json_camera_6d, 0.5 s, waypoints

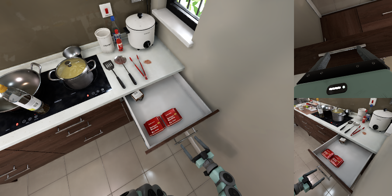R 285 299 762, -42 -49 76, -88 41 -22, 104. Base. Camera 1578, 0 -47 -88
{"arm": {"position": [0.285, 0.299, 0.762], "rotation": [0.203, 0.765, 0.611, -0.883, 0.413, -0.223], "gripper": 0.104}, "base": [0.000, 0.000, 0.000]}

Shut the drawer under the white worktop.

{"arm": {"position": [0.284, 0.300, 0.768], "rotation": [0.207, 0.770, 0.604, -0.884, 0.412, -0.222], "gripper": 0.104}, "base": [0.000, 0.000, 0.000]}
